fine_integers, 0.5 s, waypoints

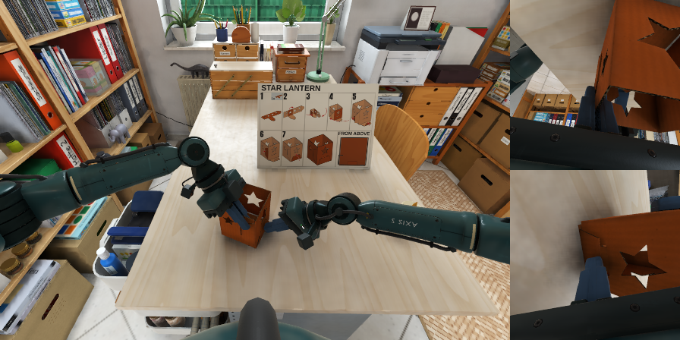R 472 -34 37, 20 74 -64, 16 62 77, 0. L 438 27 103, -25 -52 -81, 91 -43 -1, 3. Base. Camera 112 1 551, 76 1 -65, 1 -100 0
47161,-3439,3705,3495,27198,12744,0,43781,2722,10275,22933,14591,-7395,343,0,0,0

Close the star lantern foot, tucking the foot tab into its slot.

47093,-3295,3198,3501,27318,12687,0,43692,2431,9862,23109,14423,-7318,0,6,-13,-2
